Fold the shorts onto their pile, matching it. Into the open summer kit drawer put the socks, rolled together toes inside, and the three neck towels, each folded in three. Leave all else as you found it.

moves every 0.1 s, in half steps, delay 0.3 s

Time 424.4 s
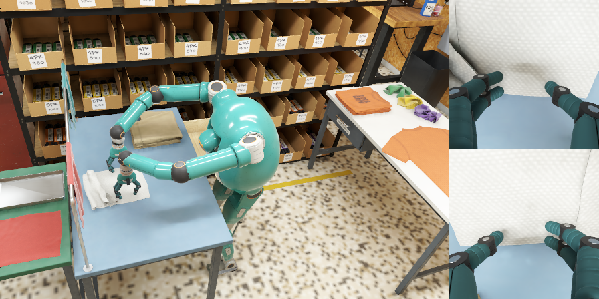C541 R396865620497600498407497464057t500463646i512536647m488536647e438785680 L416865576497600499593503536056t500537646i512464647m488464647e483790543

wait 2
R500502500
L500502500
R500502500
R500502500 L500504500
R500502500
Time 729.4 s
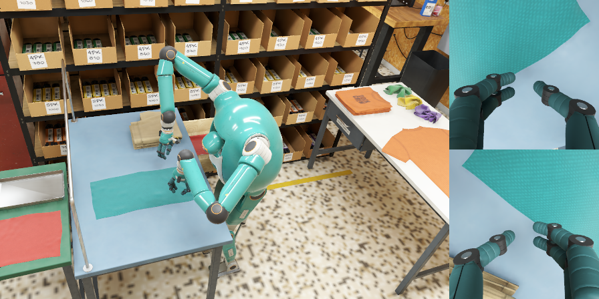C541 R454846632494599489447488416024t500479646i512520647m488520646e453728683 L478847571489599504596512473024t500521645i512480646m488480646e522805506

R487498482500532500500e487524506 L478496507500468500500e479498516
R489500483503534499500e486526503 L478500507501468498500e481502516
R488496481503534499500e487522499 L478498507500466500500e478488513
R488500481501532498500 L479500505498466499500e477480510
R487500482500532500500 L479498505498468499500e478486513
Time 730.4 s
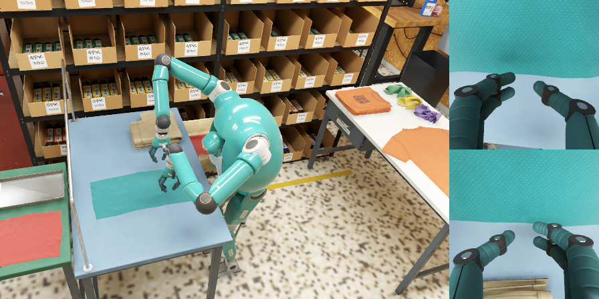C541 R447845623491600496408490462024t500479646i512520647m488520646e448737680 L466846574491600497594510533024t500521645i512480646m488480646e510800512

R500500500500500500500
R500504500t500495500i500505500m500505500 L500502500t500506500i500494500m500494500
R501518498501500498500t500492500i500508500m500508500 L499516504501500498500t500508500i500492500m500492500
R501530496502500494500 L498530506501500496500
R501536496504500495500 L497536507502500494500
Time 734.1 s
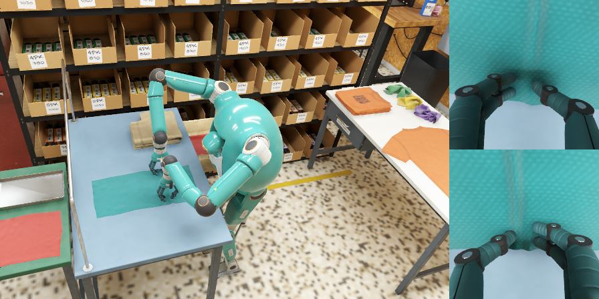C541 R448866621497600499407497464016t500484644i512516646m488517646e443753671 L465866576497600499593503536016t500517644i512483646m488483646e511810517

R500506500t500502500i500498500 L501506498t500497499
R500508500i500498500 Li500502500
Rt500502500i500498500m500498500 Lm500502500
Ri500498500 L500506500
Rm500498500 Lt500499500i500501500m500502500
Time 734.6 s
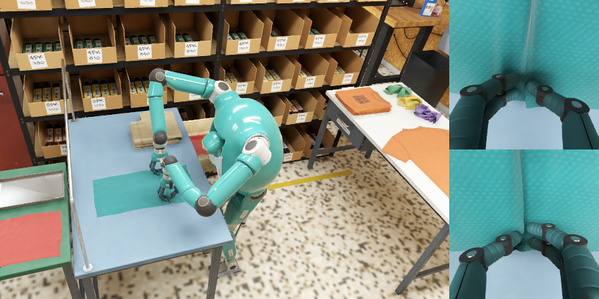C541 R448867620496600499407496464005t500489643i512511645m488512645e443753671 L465866576496600499593504536006t500511643i512488645m488488645e511810516

R499506502m500499500 Li500501500m500502500
Rt500500501i500500501m500500501
Rt500499501i500501501m500501501 Li500501500m500502500
Rt500498501 Lt500499501
Rt500497502
Ri500502501m500502501 Lt500500501
Rt500496502 Lt500502501i500500501m500501500
L498500499t500503502i500499501m500500501
L496494499502500494500t500504502
L496490499502502490500i500498501m500499501
Rm500502501 L498492499
Lt500503501i500497501m500497501
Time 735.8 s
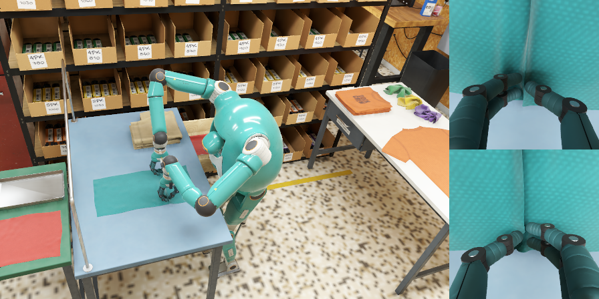C541 R448866620496600499407496464004t500490643i512511645m488511645e443753671 L465866576497600499593503536005t500511644i512489646m488489646e511809517

Lt500503501
hold
Lm500499500
R500500500i500502501
hold
hold
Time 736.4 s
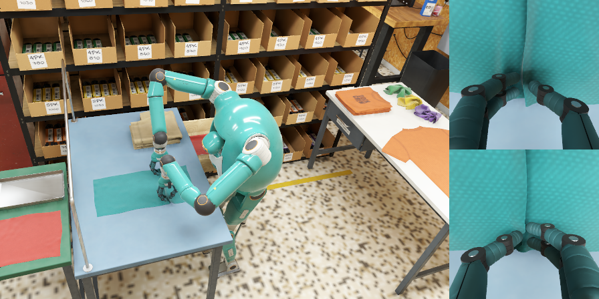C541 R448866620496600499407496464005t500489644i512511646m488512645e443753671 L465865576500600500594500535012t500515645i512486647m488486647e510809517

hold
hold
L496500499t500503500i500497500m500498500
L494498498t500508500i500492500m500492500
L494498498501498503500
L494500498
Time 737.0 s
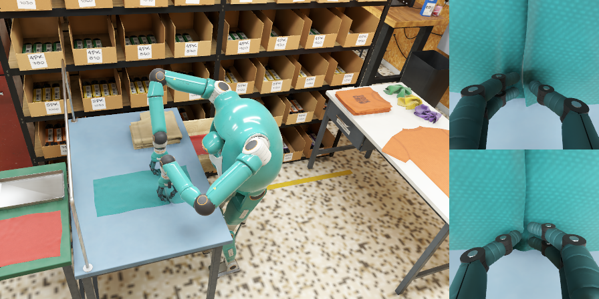C541 R448866620496600499407496464008t500487644i512512646m488513646e443752671 L465865576500600499594500535012t500515645i512486647m488486647e510809517

L496504499
L498508499
hold
hold
hold
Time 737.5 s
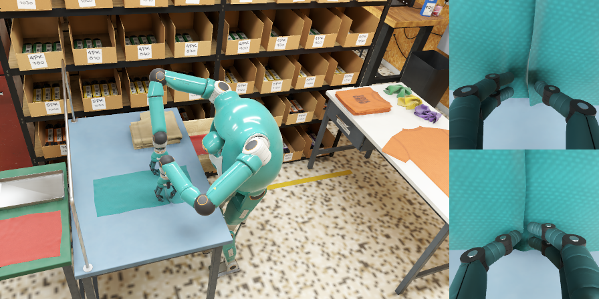C541 R448866620496600499407496464008t500487644i512512646m488513646e443752671 L463865575499600500593501536028t500523646i512478647m488478647e510808517

hold
L500502500
L500504500
L500506500
L500508500
L500508500
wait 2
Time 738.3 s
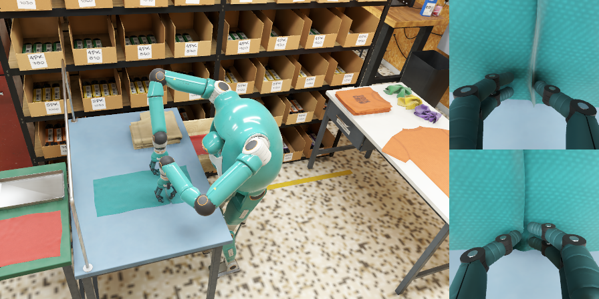C541 R448866620496600499407496464008t500487645i512512646m488513646e443752671 L463866575499600500593501536028t500523645i512478647m488478647e510809517

hold
Lt500496500i500505500m500505500
L502506501
Lt500496500
L502506501t500496500i500504500m500505500
Lt500496500i500503500
L504506501t500498500m500502500
Lt500495499i500505499m500504499
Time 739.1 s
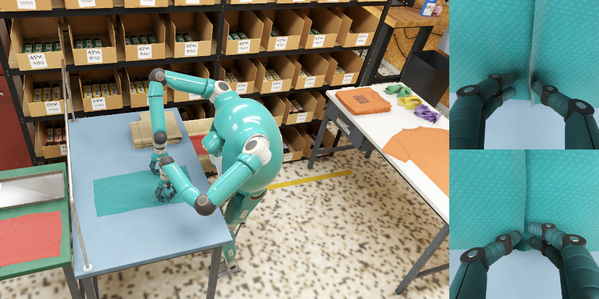C541 R448866620497600499407496464008t500487644i512513646m488513646e443753671 L463866576499600500593501536019t500519645i512483646m488482646e510809517

L504506500t500494498i500506498m500505498
Lt500494498
L504504500m500505499
Lt500497499
Li500502500
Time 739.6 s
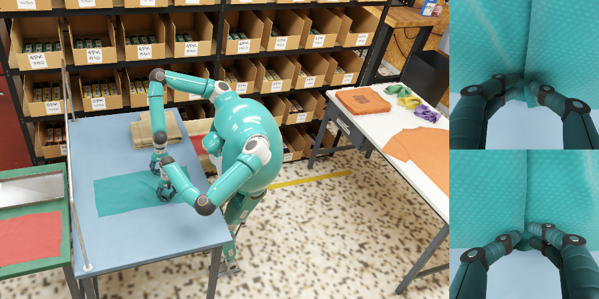C541 R448866620497600499407496464008t500487644i512513646m488513646e443753671 L464866576499600500593501536009t500513644i512488645m488487645e511809517

hold
Lt500500501m500500501
Lt500501501i500500501m500499501
Lt500502501m500498501
L500504500
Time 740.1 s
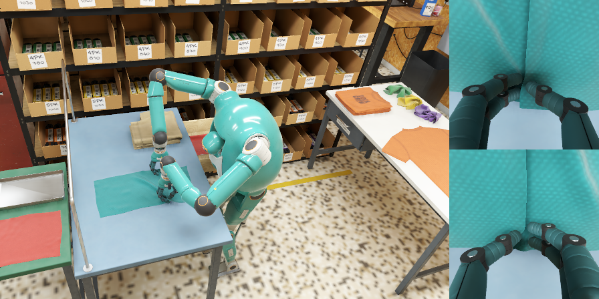C541 R448866620497600499407496464008t500487644i512513646m488513646e443752671 L464866576499600500593501536004t500511644i512490645m488490645e511810517

hold
Lt500501501i500499501
Lm500498501
Lt500501501
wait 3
Rt500502499i500498499m500498499 Lt500498500i500501500m500501500
R498504499t500510496i500491497m500492497 Lt500490496i500508497m500507497
Rt500518491i500485493m500485494 Lt500481491i500514494m500514494
R500504500t500521489i500482492m500482493 Lt500477488i500518492m500518492
R499504502
hold
Rt500519489m500485493 L501508498t500481489i500514494
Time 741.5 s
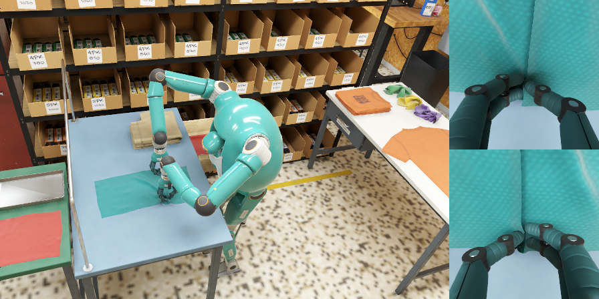C541 R448866620497600499407496464000t500492643i512508645m488508644e443753671 L464866576499600500593501536000t500508643i512493644m488494644e511810517

R499506502i500484492 L501506498
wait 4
L501504498
hold
hold
hold
R499494504 L501496498
R499484504499500502500 L501486498497500501500
R497476501 L501478498497500503500i500514493
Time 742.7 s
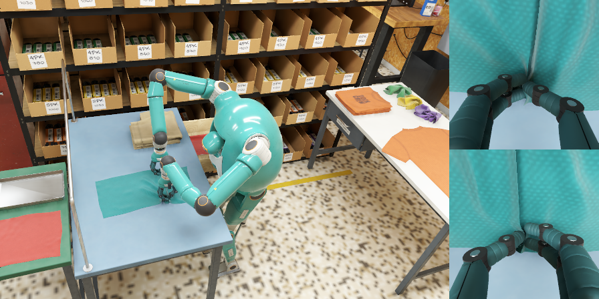C541 R448867620496600499407496464000t500492643i512508645m488507644e443753670 L464866576499600500593501536000t500507643i512495644m488495644e511809517

R497474501499500502500i500484493 L501474498499500504500t500480489m500514494
R499476502499500502500 L501476498499500504500i500514493
R499476502499500502500 L501476498
R497476501499500502500 L500476500497500501500t500480488i500515493
R497476501499500502500t500520489 L500478500497500503500m500515493
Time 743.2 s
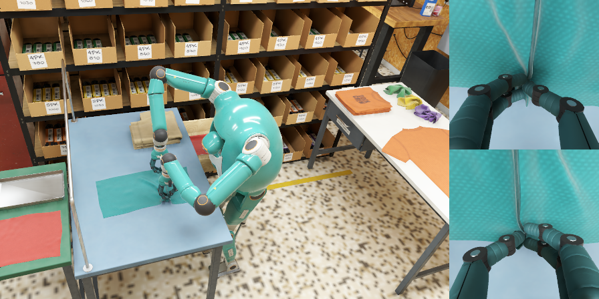C541 R448861620495600498407495464000t500492643i512508645m488506644e444749673 L464861576497600499593503536000t500507643i512495644m488495644e510807516

R499476502 L500478500
R499476502501500503500 L501476498499502504500
R499478502 L501476498
R499478502499500502500e509478505 L501480498499500502500
R499486502e506486502 L501488498
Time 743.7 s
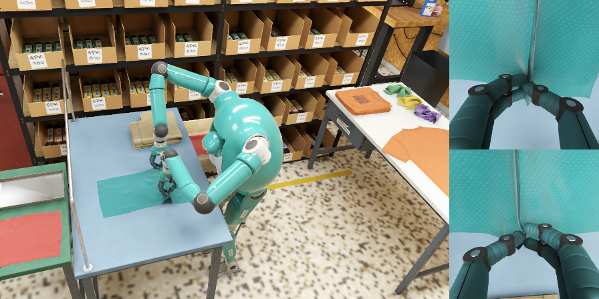C541 R447854621493600497407493464000t500492643i512508645m488506644e446744676 L464854576494600497593507536000t500507643i512496644m488496644e509804515

hold
hold
hold
hold
hold
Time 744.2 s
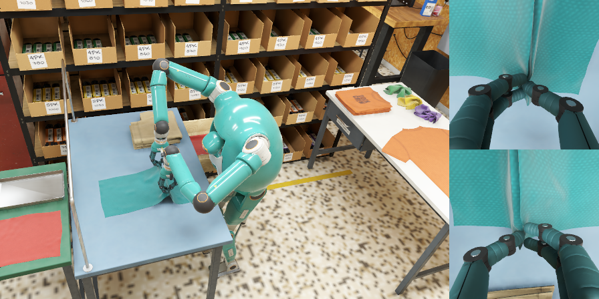C541 R447851621492600497407491464000t500492643i512508645m488506644e447741676 L464851576493600497593508535000t500507643i512496644m488496644e509803515

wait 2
R494478498499500502500 L496478499499500504500
R491454495496500505500 L491452496498500506500e493468495
R490442492495500507500 L489440494499500508500e492444488
R490444492495500507500 L489442494499500508500e492442486
R492446493496500505500i500483492 L491446496500500506500e492456493
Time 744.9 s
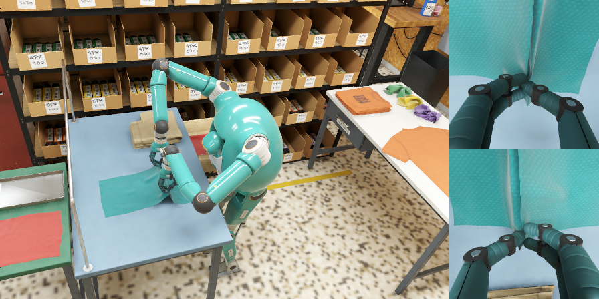C541 R446847620491599496407490464000t500492643i512508645m488506644e448738678 L464848575491599496593510535000t500507643i512496644m488496644e508800515

R490442492496500505500 L489442496500500506500
R490444492496500505500 L489442494500500506500e496458494
R490444492498500506500t500519489m500486493 L490444492498500506500e497442490
R490442488497500507500m500486494 L491444490498500506500e498444493
R489444489497500507500t500514492i500488494 L490442488497500507500e501456496
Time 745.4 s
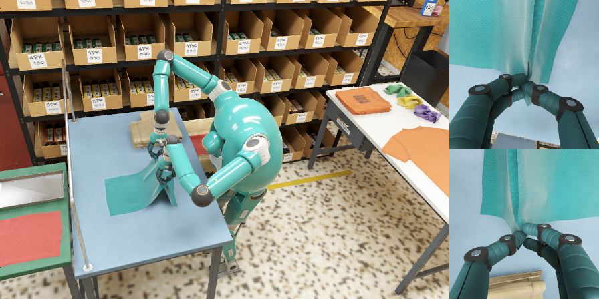C541 R444833618486599492408484465000t500493643i512505644m488506644e452731683 L461833574484599496592516535000t500507643i512496644m488496644e506789513

R489446489498500506500 L490444488498500506500e501466498
R489444489498500506500 L489444489498500506500e503452497
R491446490498500506500t500515491i500487493m500489494 L489444489498498506500e506442496
R489442489498500506500 L491442490497498507500e507448498
R489444489500500506500 L492444488498500506500
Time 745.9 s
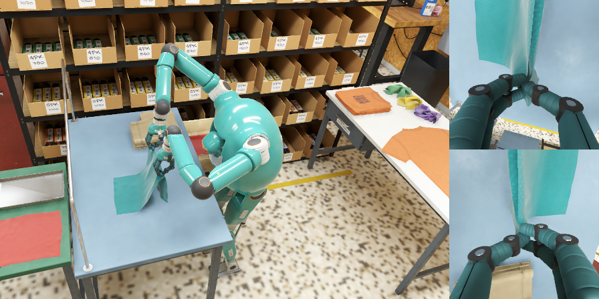C541 R441816615480597489409477466000t500500641i512502643m488501643e457724688 L458816571478597494591523535000t500507643i512496644m488496644e506774511

R489444489498500506500t500513492i500488494m500489495 L489444489498500506500
R489446489498500506500 L489444489498500506500e504462501
R491446490498500506500 L491444490498500506500e511448500
R497466492499500504500t500514492i500488494m500489494 L496464494499500504500e511462500
R500486496i500487494
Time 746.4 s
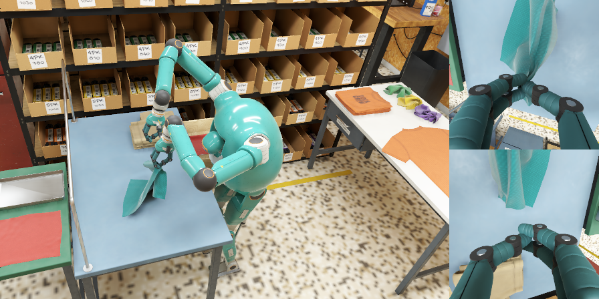C541 R438801612474596487410471466000t500502640i512500643m488500643e461719690 L455801569473596492589529535000t500507643i512496644m488496644e508762511

Rt500514491m500489494
R498500499t500513492 L498500499
R500498500t500508495i500492496m500494497
Rt500502499i500497499m500499500 E500488
Rt500496501i500502501m500504502 E500462
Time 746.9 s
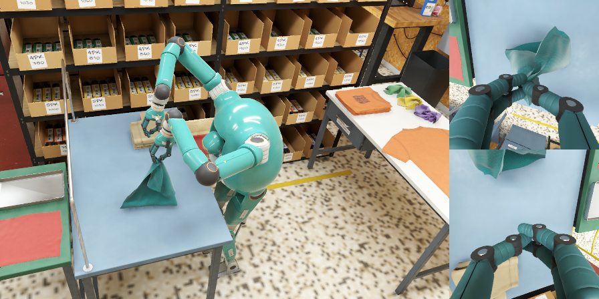C541 R437795611472595486411469466000t500502641i512500644m488499643e462718690 L454795567470595491589531534000t500507643i512496644m488496644e509757511

Rt500493502i500505502m500506503 E500431
E500409
Rt500494502m500505502 E500407
Rt500494502m500505502 E500427
hold
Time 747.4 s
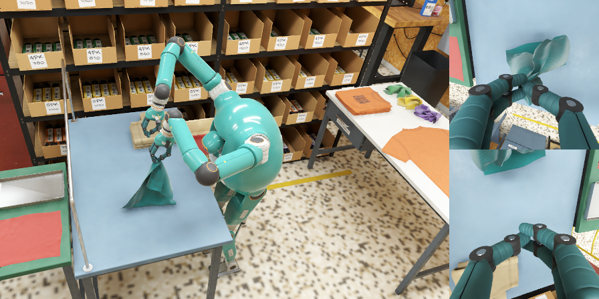C541 R437795611472595486411469466000t500499641i512502645m488501644e462717690 L454795567470595491589531534000t500507643i512496644m488496644e509757511

Rt500494502i500504502m500506502
Rt500494502
Ri500505502
Rt500493503m500507503
Rt500493503
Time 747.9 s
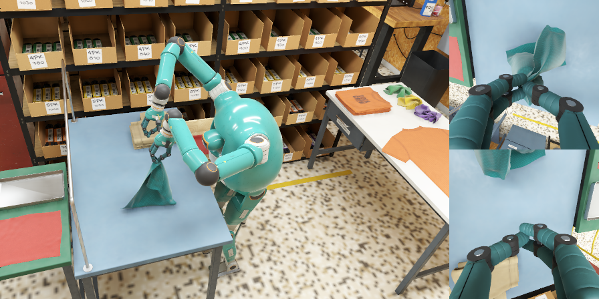C541 R437795611472595486411469466000t500498641i512502645m488501644e462717690 L454795567470595491589531534000t500507643i512496644m488496644e509757511

Rt500493502
Rt500498501i500501500m500502501
Rt500509496i500493497m500493497
Rt500519490i500485492m500485492
Rt500522488i500482490m500481490
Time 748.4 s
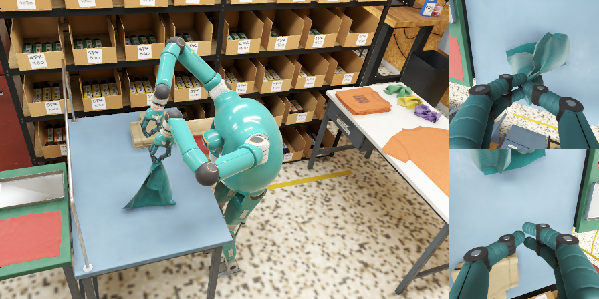C541 R437795611472595486411469466000t500492643i512506647m488508647e462717690 L454795567470595491589531534000t500507643i512496644m488496644e509757511

Rt500494504i500503502m500502502
Rt500492505m500504503
hold
Rt500495501i500500499m500500499
Rt500503497i500495497m500495497
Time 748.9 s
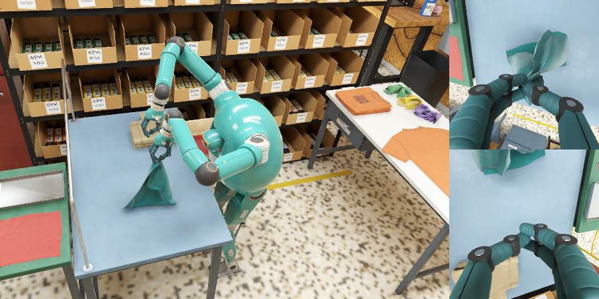C541 R437795611472595486411469466000t500498642i512503646m488504646e462717690 L454795567470595491589531534000t500507643i512496644m488496644e509757511

Rt500514492i500487494m500487494
Rt500522487i500482490m500482490
Rt500517491i500486493m500486493
Rt500509495i500492496m500492496
Rt500502499i500498499m500497499
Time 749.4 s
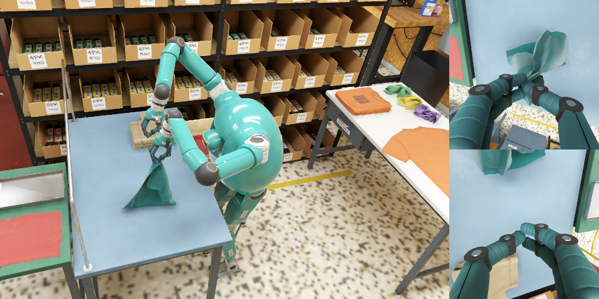C541 R437795611472595486411469466000t500495642i512502645m488502645e462717690 L454795567470595491589531534000t500507643i512496644m488496644e509757511

Rt500496501i500503501m500502501
Rt500495502i500503502m500503502
Rm500503501
E502502
Rm500501500 E510518
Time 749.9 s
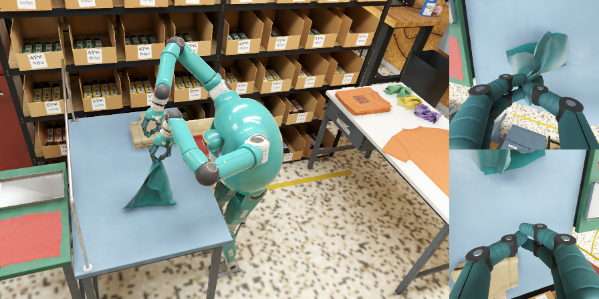C541 R437795611472595486411469466000t500494642i512502645m488502645e462717690 L454795567470595491589531534000t500507643i512496644m488496644e509757511

Rt500501500 E525545
Rt500501500i500499499m500499500 E539571
E544580
E537567
hold
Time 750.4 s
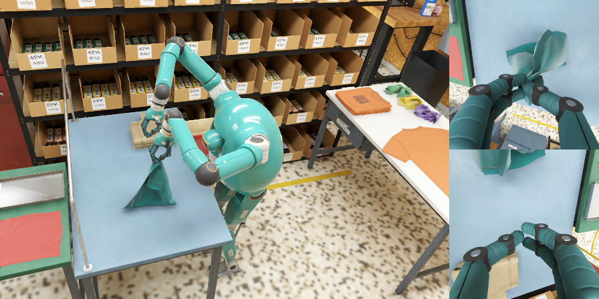C541 R437795611472595486411469466000t500492644i512504647m488504646e462717690 L454795567470595491589531534000t500507643i512496644m488496644e509757511

Rt500501500i500499500m500499499
Rm500498499
hold
hold
hold
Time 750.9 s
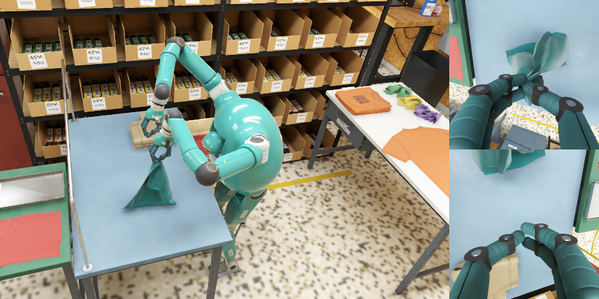C541 R437795611472595486411469466000t500492644i512504646m488503646e462717690 L454795567470595491589531534000t500507643i512496644m488496644e509757511

Rt500501500m500499500
Rt500505498i500496498m500496498
Rt500514493i500489494m500489494
R499504502497498498500t500511495i500492496m500493496
R496510502494496491500t500487503i500516503m500516503
R492514502490496486500t500458505i500538505m500538505
R490516501488494485500t500452503i500553502m500553502
R492516502489494484500t500461501
R494516501489494484500t500476497i500528497m500528497
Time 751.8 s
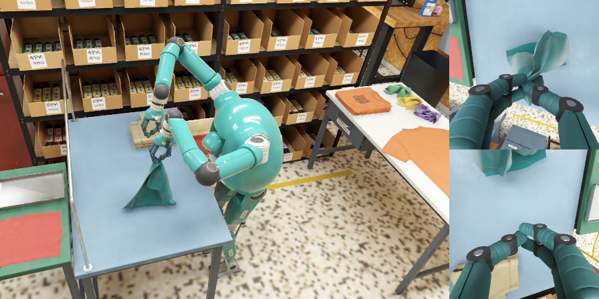C541 R437796611477596483410472466000t500491644i512507646m488507646e461720693 L454795567470595491589531534000t500507643i512496644m488496644e509757511

R494516501486494484500i500512497
R492516502486494484500
R492516502488494485500m500502499
R492516502488494485500i500501500
R492516502489494484500
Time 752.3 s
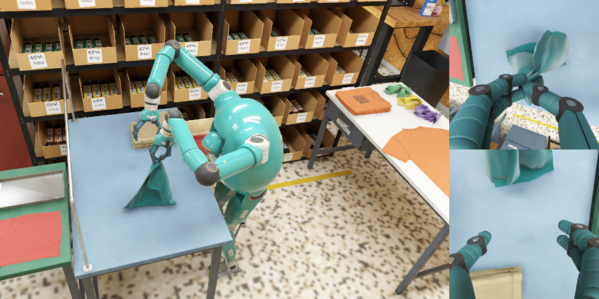C541 R435800611492595471409481463098t500442646i512557647m488557647e456729700 L454795567470595491589531534000t500507643i512496644m488496644e509757511

R492518502489494484500
R492518502488494485500
R492516502486494484500
R492516502486494484500
R492518502489494484500
